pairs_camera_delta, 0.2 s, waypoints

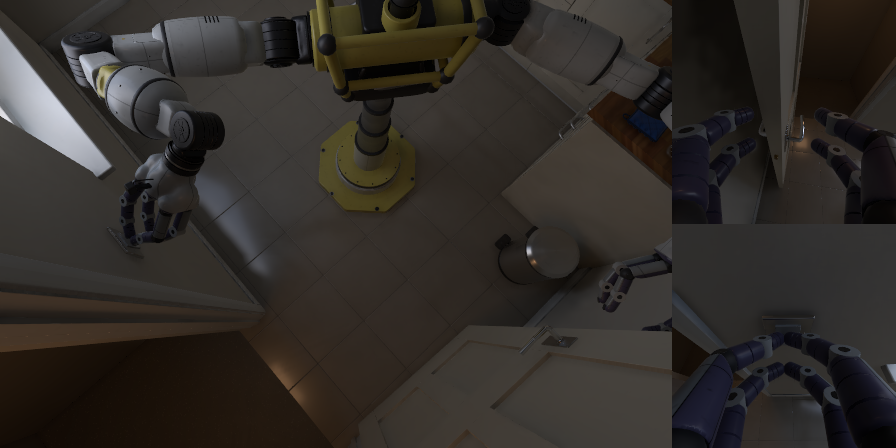R -491 21 1018, -58 66 48, -67 -72 18, 0, tips 29 -11 234, 29 12 234, -29 11 234, -29 -11 234. L 723 228 969, -54 76 37, -76 -63 17, 100, tips 29 63 234, 29 -62 234, -29 -63 234, -29 62 235. Camera 2232, -1 -24 -97

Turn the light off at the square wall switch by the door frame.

R: position x=-2 y=+2 z=+0 rotation rx=-0.2 ry=-0.2 rz=+0.1 grip=+1 thumb thumb_x=+0 thumb_y=+4 thumb_z=-1 index index_x=+0 index_y=-5 index_z=-2 middle middle_x=+0 middle_y=-5 middle_z=-2 ring ring_x=+0 ring_y=+5 ring_z=-2 | L: position x=+24 y=-24 z=+1 rotation rx=+0.4 ry=+0.0 rz=+0.5 grip=+1 thumb thumb_x=+0 thumb_y=+0 thumb_z=+0 index index_x=+0 index_y=+0 index_z=+0 middle middle_x=+0 middle_y=+0 middle_z=+0 ring ring_x=+0 ring_y=+0 ring_z=+0
